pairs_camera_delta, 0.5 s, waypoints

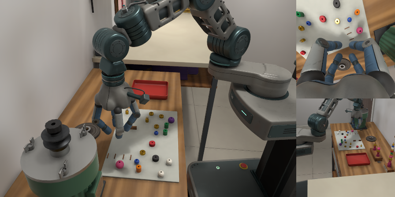R -93 89 706, -1 85 53, -97 13 -23, 34, tips 0 -26 158, 26 0 157, 0 27 157, -27 0 158. Base. Camera 555, 1 -85 -53

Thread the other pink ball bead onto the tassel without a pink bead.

position x=+9 y=+56 z=-42 rotation rx=+0.0 ry=+1.7 rz=+1.1 grip=+1 thumb thumb_x=+0 thumb_y=-1 thumb_z=+0 index index_x=+0 index_y=+0 index_z=+0 middle middle_x=+0 middle_y=+0 middle_z=+0 ring ring_x=+0 ring_y=+0 ring_z=+0 | base forward=+0 left=+0 turn_left=+0.0
